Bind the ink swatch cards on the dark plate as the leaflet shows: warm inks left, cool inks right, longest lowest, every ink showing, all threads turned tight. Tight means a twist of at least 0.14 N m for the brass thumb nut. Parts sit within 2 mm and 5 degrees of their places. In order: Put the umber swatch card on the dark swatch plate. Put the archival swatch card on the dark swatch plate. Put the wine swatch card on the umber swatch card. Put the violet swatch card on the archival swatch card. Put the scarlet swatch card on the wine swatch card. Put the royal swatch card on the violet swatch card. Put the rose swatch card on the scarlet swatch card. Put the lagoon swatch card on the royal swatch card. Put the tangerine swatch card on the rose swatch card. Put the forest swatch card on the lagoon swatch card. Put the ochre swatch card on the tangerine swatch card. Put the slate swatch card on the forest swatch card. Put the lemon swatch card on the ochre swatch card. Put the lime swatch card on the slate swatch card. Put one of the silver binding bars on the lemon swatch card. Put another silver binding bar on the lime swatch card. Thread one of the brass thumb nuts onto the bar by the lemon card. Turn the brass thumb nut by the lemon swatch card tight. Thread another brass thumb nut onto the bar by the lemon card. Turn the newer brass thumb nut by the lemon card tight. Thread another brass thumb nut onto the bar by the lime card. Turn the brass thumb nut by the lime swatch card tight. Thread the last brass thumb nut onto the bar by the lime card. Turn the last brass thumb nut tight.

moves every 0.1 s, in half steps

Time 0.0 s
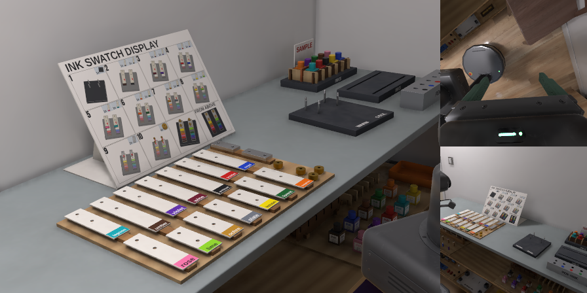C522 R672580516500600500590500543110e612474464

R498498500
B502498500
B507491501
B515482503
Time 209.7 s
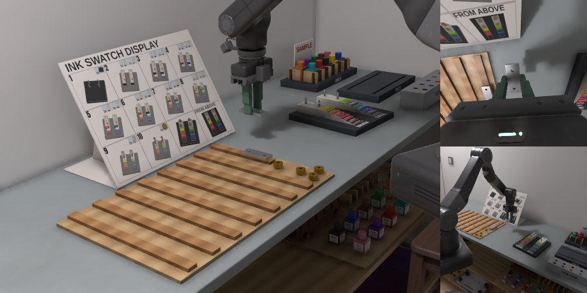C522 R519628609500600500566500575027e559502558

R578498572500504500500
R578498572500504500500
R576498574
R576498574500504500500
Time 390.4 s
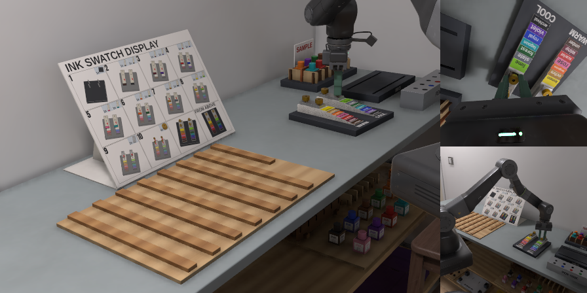C522 R580635661500600500469500405020e589514592

R500500498500604500500
R500500498500604500500
R500500498500580500510
R500500498500540500507
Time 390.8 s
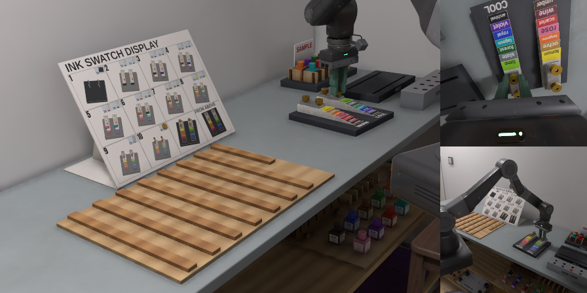C522 R580635661500600500418500443020e589514592

hold
hold
R500498498500476500500
R500498498500434500500
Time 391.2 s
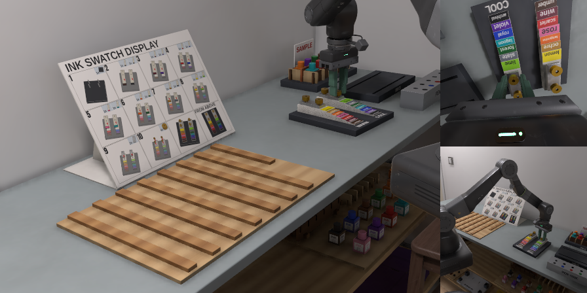C522 R580635660500600500421500439027e589514592

R500498498500406500500
R500498498500398502500
R500498498500396502500
R500498500502396500500
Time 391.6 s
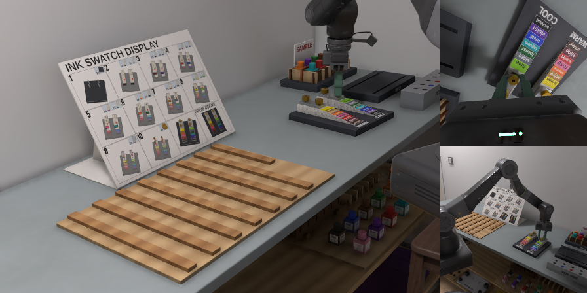C522 R580635660500600499482499402027e589514592

R500498500502396500500
R500498498500396500500
R500498498500396500500
R500498498500396500500
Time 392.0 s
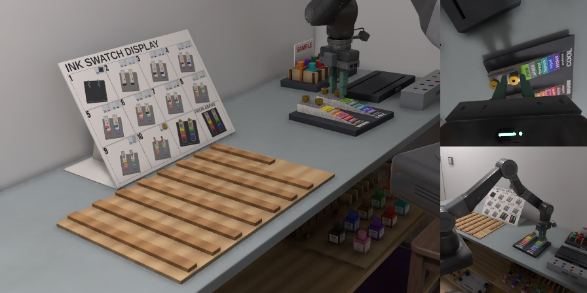C522 R580635661500600500565500424027e589514592

R500498498500396500500
R500498498500396500500
R500500498500396500500
R500500498500396500500
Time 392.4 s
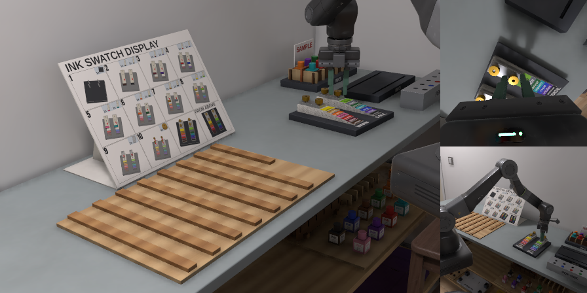C522 R580635661500600500600500491027e589514592

R500498498500396500500
R500498498502396500500
R498498498502396500500
R500498498500396500500
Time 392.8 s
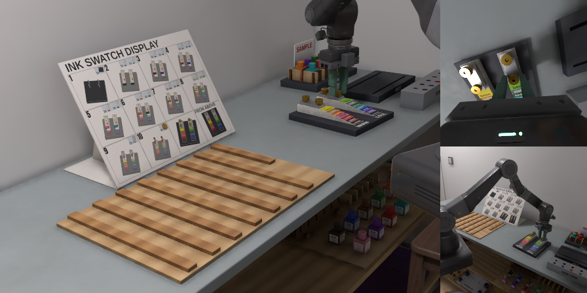C522 R580635660500600500577500564027e589514592

R500498498500396500500
R500498498500398500500
R500498498500398500500
R500498498502396500500
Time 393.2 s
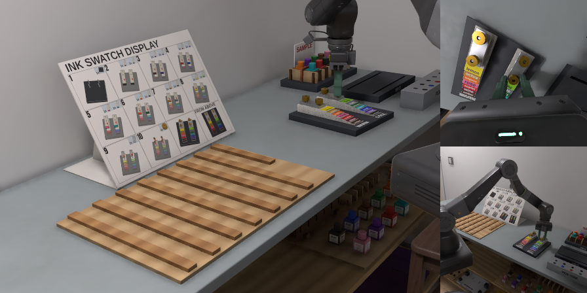C522 R580635661500600500511500599027e589514592

R500500498502396500500
R500498498500396500500
R500498500500396500500
R500498498502396500500
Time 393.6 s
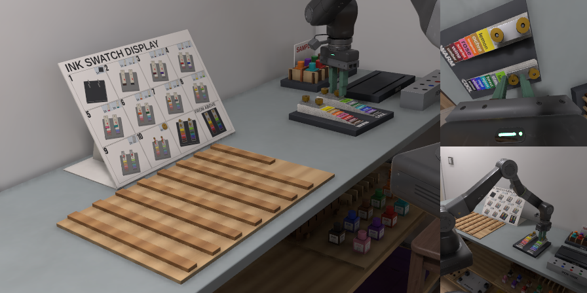C522 R580635661499600500438500578027e589514592

R500498498502396500500
R500498498500396500500
R500498498500396500500
R500500498502396500500
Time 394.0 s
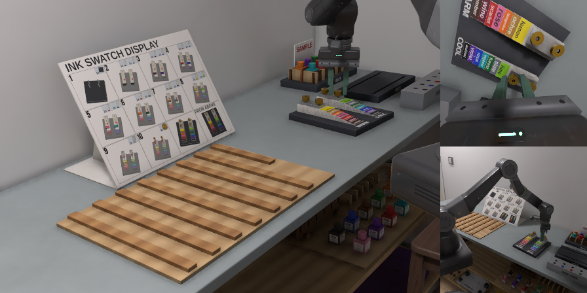C522 R580635661500600500401500512027e589514592

R500498498502420500500
R500498498500460500500
hold
hold
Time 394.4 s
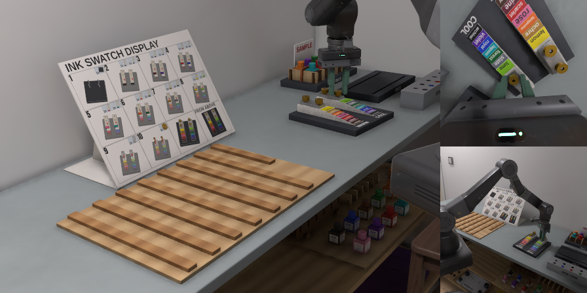C522 R580635661500600500401500484027e589514592

hold
R500498498500502500473
hold
hold
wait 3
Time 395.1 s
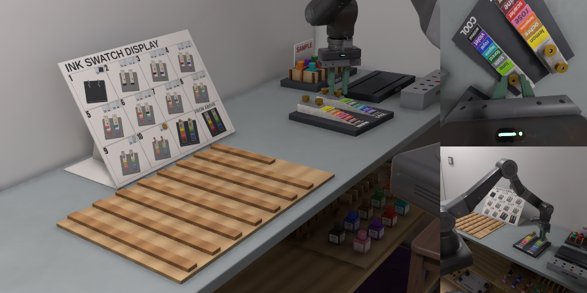C522 R580635661500600500401500485027e589514592

hold
hold
hold
hold
R500498498500522500500
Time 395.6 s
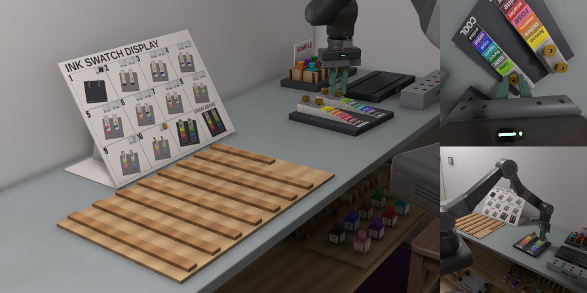C522 R580635661499600500401499485020e589514592

R500498498500564500500
R500498498500594500500
R500498498500602500500
R500498498500604500500
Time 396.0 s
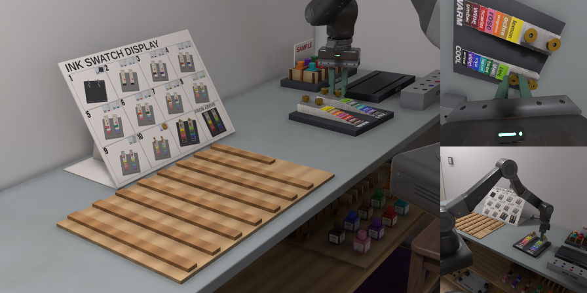C522 R580635661499600500406500535020e589514592

R500498498500604500500
R500500498500604500500
R500500498500604500500
R500500498500604500500
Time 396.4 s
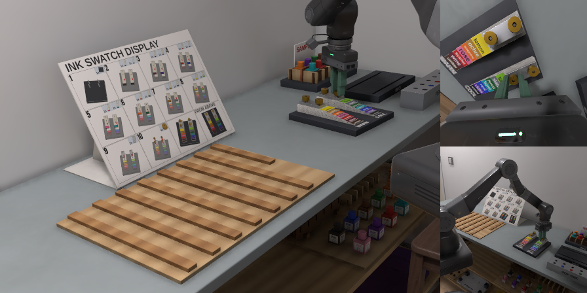C522 R580635661500600500467500594020e589514592

R500500498498604500500
R500500498498604500500
R500500498500604500500
R500500498500604500500
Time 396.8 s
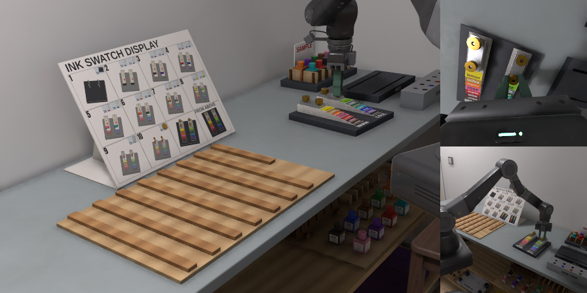C522 R580635661500600500542500591020e589514592

R500500498500604500500
R500500498500604500500
R500500498500604500500
R500500498500604500500
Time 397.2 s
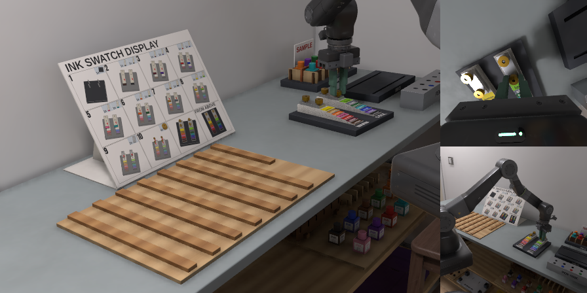C522 R580635661500600500594500535020e589514592

R500500498500604500500
R500500498500604502500
R500500498500604502500
R500500498500604500500
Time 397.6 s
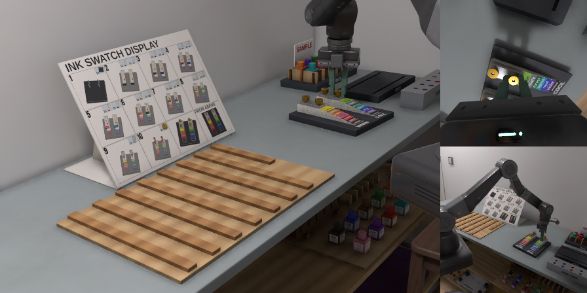C522 R580635661500600500591500459020e589514592

R500500498500604500500
R500500498500604500500
R500500498500604500500
R500500498500604500500
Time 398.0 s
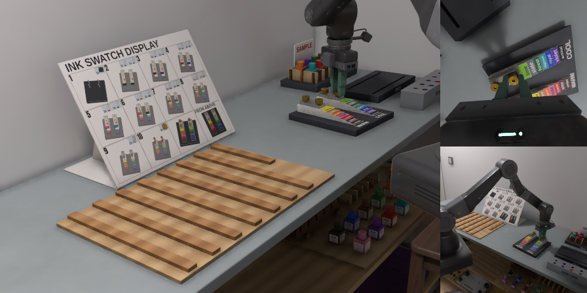C522 R580635661500600500536500407020e589515592

R500500498500604500500
R500500498500604500500
R500500498500604500500
R500500498500604500500
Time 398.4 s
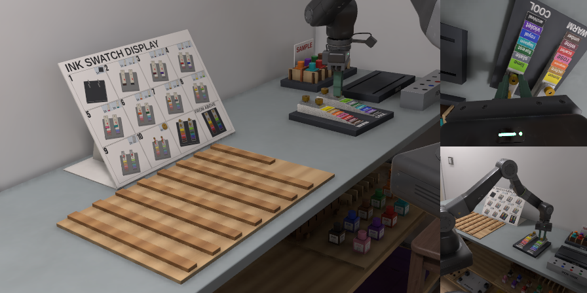C522 R580635661500600500460500408020e589515592

R500500498500604500500
R500500498500582500510
R500500498500540500507
hold
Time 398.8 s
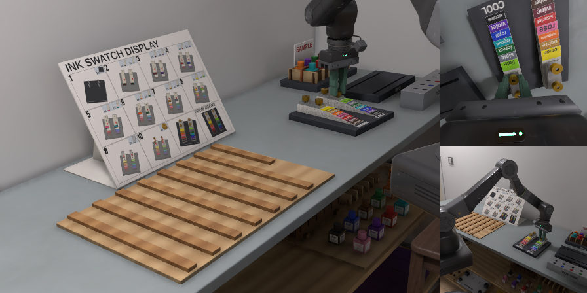C522 R580635661500600500417500444020e589515592

hold
hold
hold
R500498498500474500500
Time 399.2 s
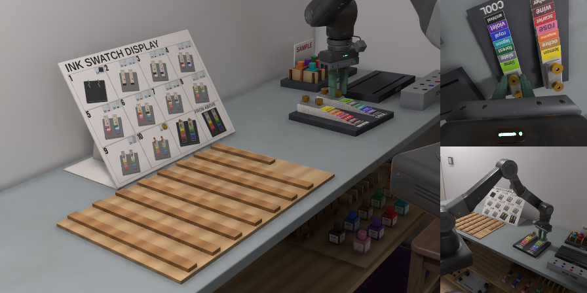C522 R580636661500600500417500444027e589515592

R500498498500430500500
R500498500502400500500
R500498500502390500500
R500496498500390500500
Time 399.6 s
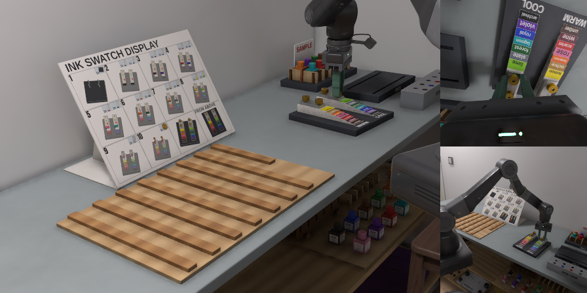C522 R580636661500600500458500409027e589515592

R498498498500390500500
R498498498500388500500
R500498498500388500500
R500498498500388500500
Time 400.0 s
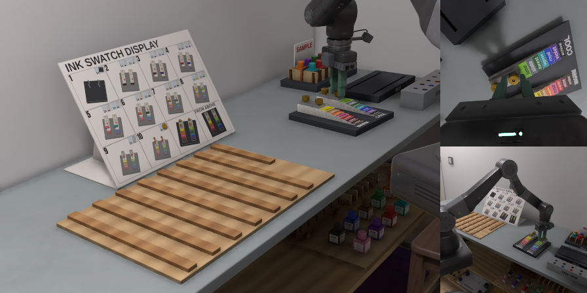C522 R580635661500600500548500412027e589514592

R500498498500388500500
R500498498500390500500
R500498498500390500500
R500498498500388500500
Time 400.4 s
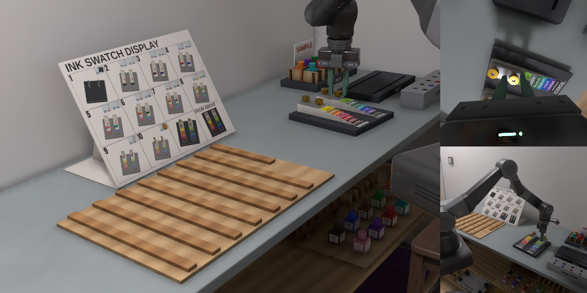C522 R580635661500600500597500477027e589514592

R500498498500388500500
R500498498500390500500
R500498498500390500500
R500498498500388500500
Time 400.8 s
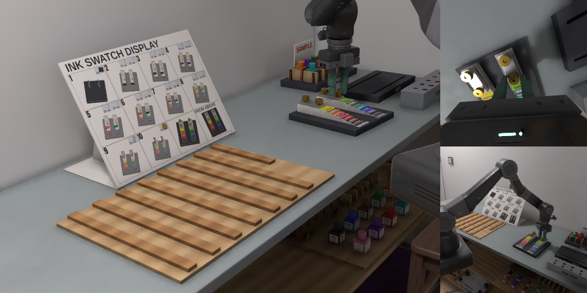C522 R580635661500600500588500547027e589515592

R500498498502388500500
R500498498502388500500
R500498498500388500500
R500498500500390500500
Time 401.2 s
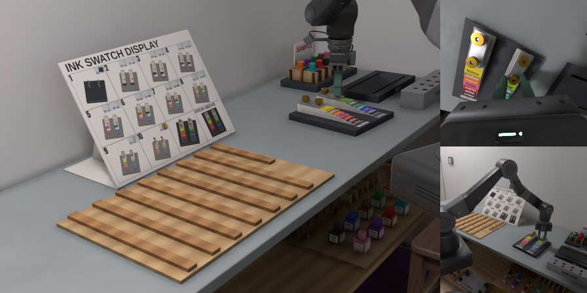C522 R580635660500600500513500599027e589514592

R500498498500390500500
R500498498502388500500
R500498498502388500500
R500498498500390500500
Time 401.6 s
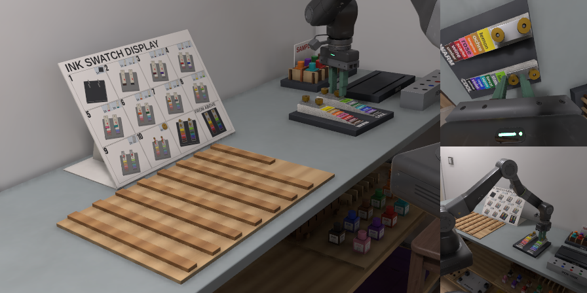C522 R580635661499600500436500577027e589514592

R500498498500390500500
R500498498502388500500
R500498498502388500500
R500498498500414500500
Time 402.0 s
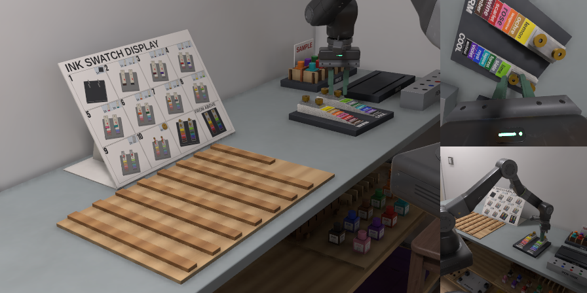C522 R580635661500600500400500504027e589514592

R500500498500458500500
hold
R500498498
hold
R500498498500500500473
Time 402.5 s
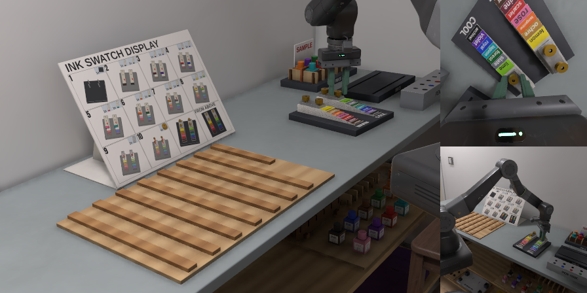C522 R580635661500600500401500486027e589514592

hold
hold
hold
hold
hold
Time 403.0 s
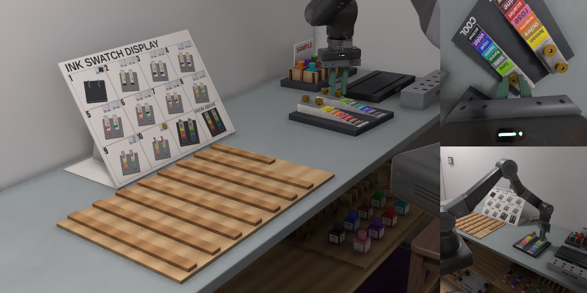C522 R580635660500600500401500486021e589514592

R500498498500524500500
R500498498500564500500
R500498498500594500500
R500498498500602500500
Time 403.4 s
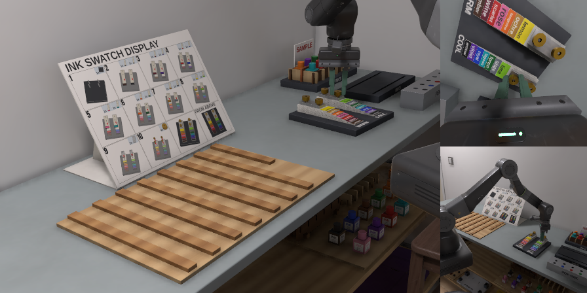C522 R580635660500600500404500526021e589514592

R500498498500604500500
R500498498500604500500
R500500498500604500500
R500500498500604500500
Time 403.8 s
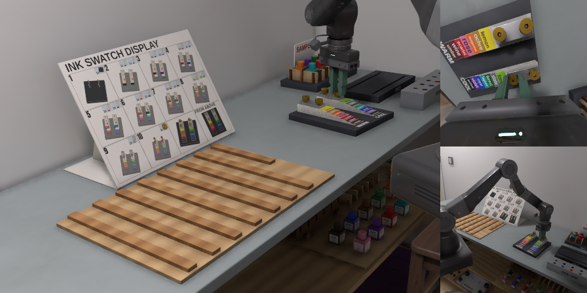C522 R580635661500600500450500586021e589514592

R500500498500604500500
R500500498500604500500
R500500498500604500500
R500500498500604500500
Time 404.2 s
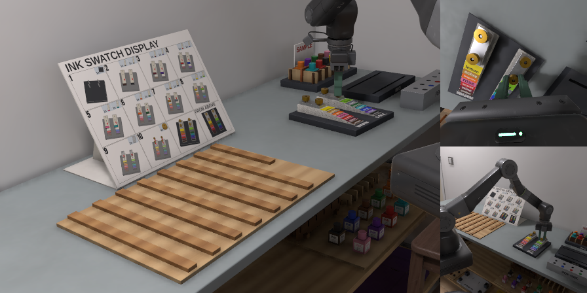C522 R580635661500600500525500597021e589514592

R500500498500604500500
R500500498500604500500
R500500498500604500500
R500500498500604502500
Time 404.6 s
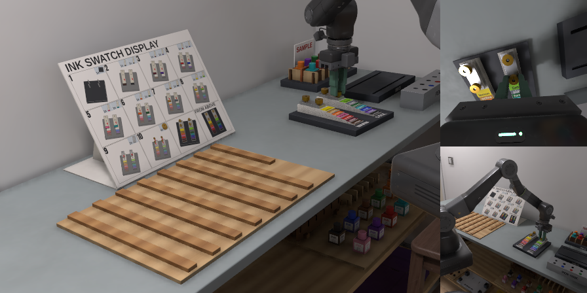C522 R580635661500600500586500551021e589514592

R500500498500604502500
R500500498500604500500
R500500498500604500500
R500500498500604500500
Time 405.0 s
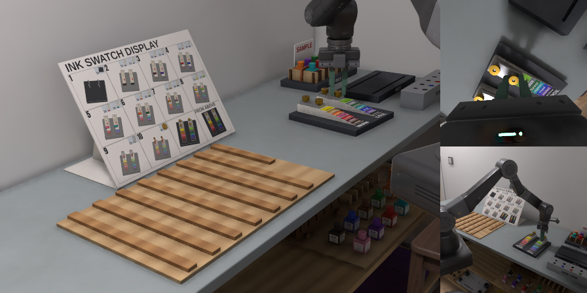C522 R580635661500600500599500486020e589514592

R500500498500604502500
R500502498500604502500
R500502498500604500500
R500502498500604500500
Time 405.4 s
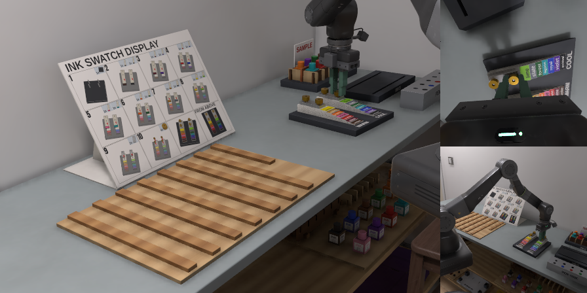C522 R580635661500600500553500415020e589515592

R500502498500604500500
R500502498500606500500
R498502498500606500500
R498502498500606500500
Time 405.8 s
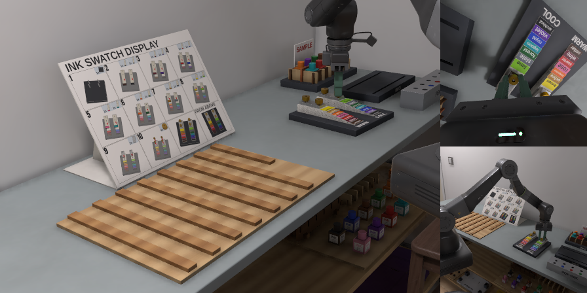C522 R580636661500600500478500402021e589515592

R500502498500606500500
R500502498500606500500
R500502498500582500500
R500500498500540500500
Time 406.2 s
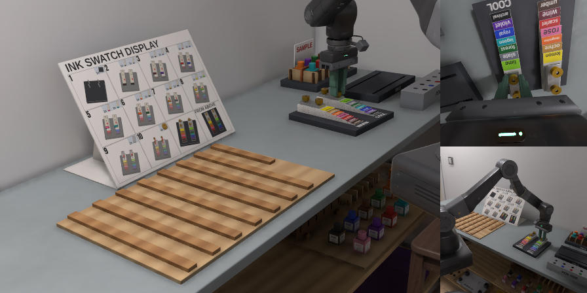C522 R580636661500600500420500440021e589515592

hold
R500500498502504500500
hold
R500500498500502500500
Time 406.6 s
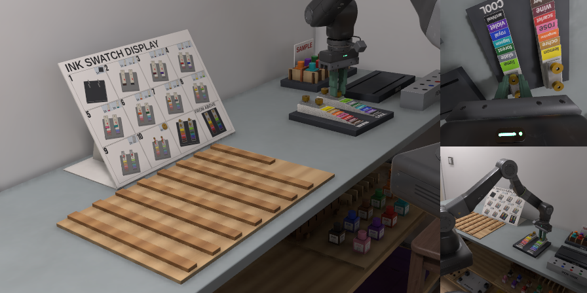C522 R580636661500600500417500444021e589515592

R500500498500502500512
hold
hold
hold
R500494498500498500500
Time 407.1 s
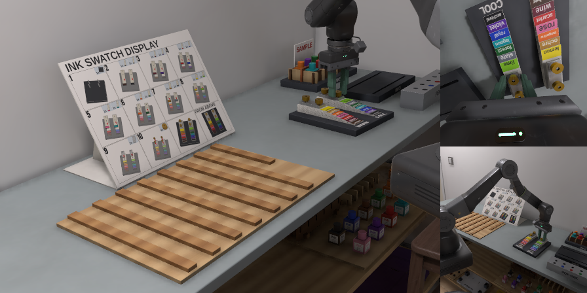C522 R580636661500600500417500445033e589515592

R500486498
R500478498500482500500
R500474498500454500500
R493478505500430500500
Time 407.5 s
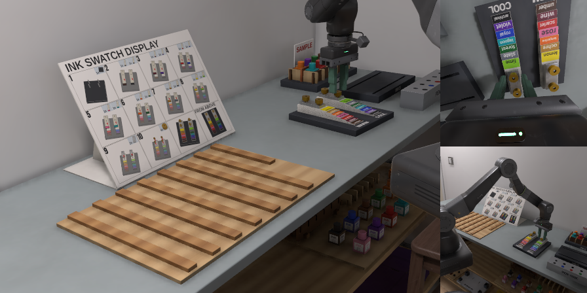C522 R580632661500600500427500432033e590513591

R483488515500416500500
R473496525500408500500
R465500532500406500500
R470500529500410500500
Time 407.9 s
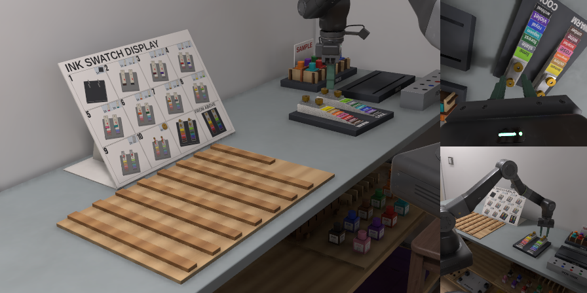C522 R575631666500600500485500401033e587516593

R481502517500416500500
R491506506502436500500
R498516500502466500500
R500518498500488500500
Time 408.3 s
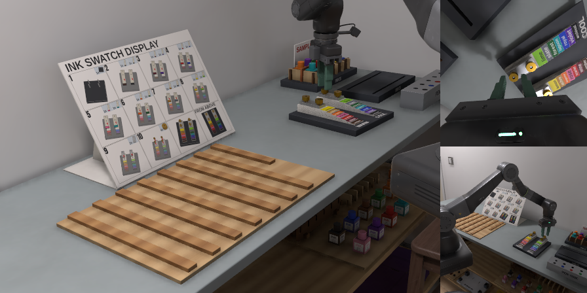C522 R572633668500600500531500405033e585520594

R500514498
R500506498500500500467
hold
hold
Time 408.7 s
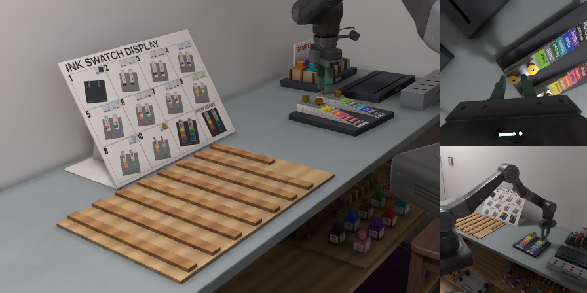C522 R572635668500600500532500405033e585521595

hold
hold
hold
R500498498500526500500
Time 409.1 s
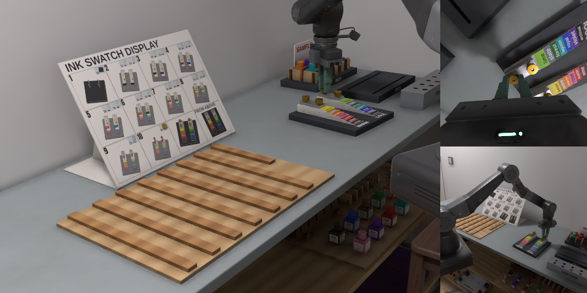C522 R572635668500600500532500405020e585521595

R500498498500570500500
R500498498500600500500
R500498498500610500500
R500498498500612500500
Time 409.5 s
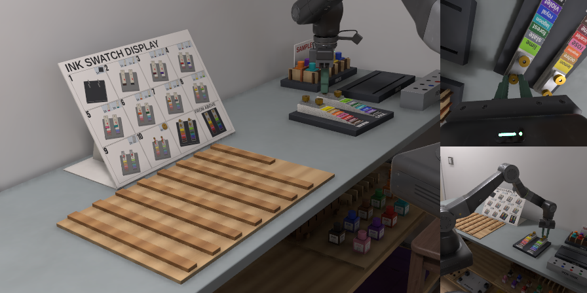C522 R572635668500600500469500405021e585521595

R500498498502612500500
R500498498502588500500
R500498498500546500500
hold
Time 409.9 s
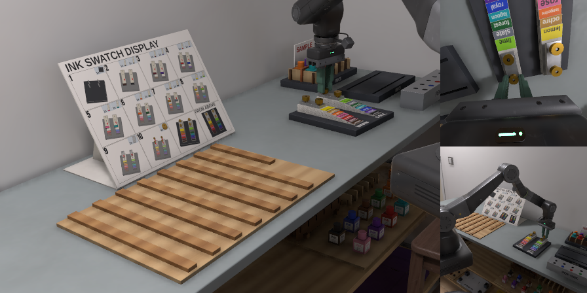C522 R572635668500600500421500439021e585521595

hold
R500498498500500500510
R500498498500500500507
hold
hold
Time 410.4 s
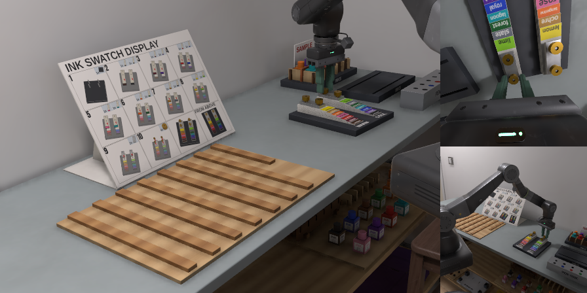C522 R572635668500600500420500439028e585521595

hold
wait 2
R500490500
R500480498
R500458498
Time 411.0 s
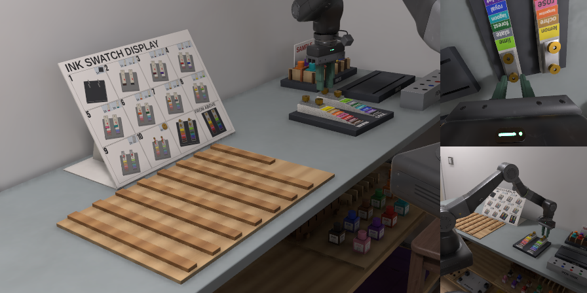C522 R572632668500600500420500439028e585520594

R500440498500500500504
R500428498
R501430496
R498440491500496500500
